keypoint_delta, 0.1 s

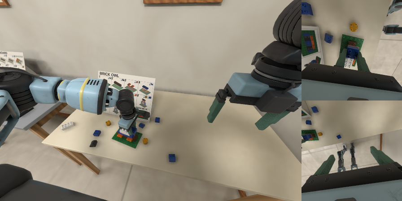R 223 212 165, 0 100 0, 98 0 -19, 110. L -99 470 306, 1 100 0, -37 0 -93, 30. Base. Camera 571, 0 65 76, 100 0 0

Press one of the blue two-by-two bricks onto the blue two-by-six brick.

R500500500 L499516500501500510495500493 B500500500
